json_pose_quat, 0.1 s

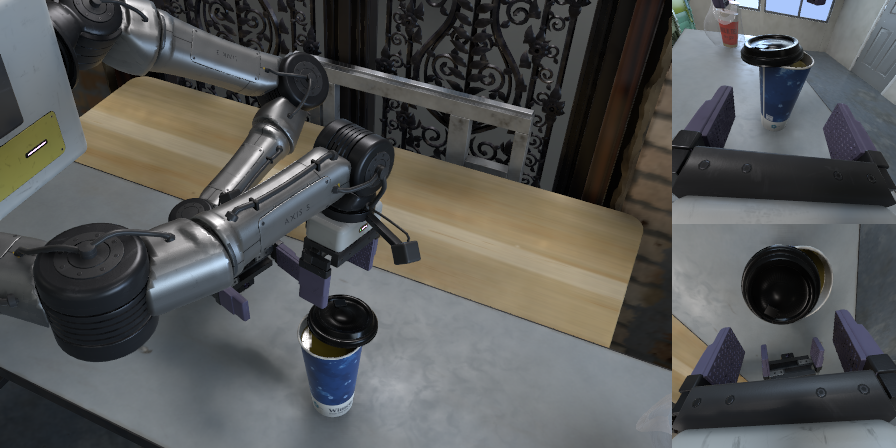R 520 110 225, -3 -19 -98, -14 -97 19, 94. L 409 116 143, 95 -32 0, -32 -95 0, 94. Base. Camera 824 -482 919, -34 66 -67, 89 45 -1
{"right": {"position": [0.520, 0.110, 0.225], "rotation": [0.094, 0.993, -0.073, -0.009], "gripper": 0.094}, "left": {"position": [0.409, 0.116, 0.143], "rotation": [0.113, 0.697, -0.116, 0.698], "gripper": 0.094}, "base": [0.000, 0.000, 0.000]}

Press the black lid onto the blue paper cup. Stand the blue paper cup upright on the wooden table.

{"right": {"position": [0.520, 0.109, 0.225]}, "left": {"position": [0.408, 0.115, 0.143], "rotation": [0.113, 0.698, -0.116, 0.698]}}
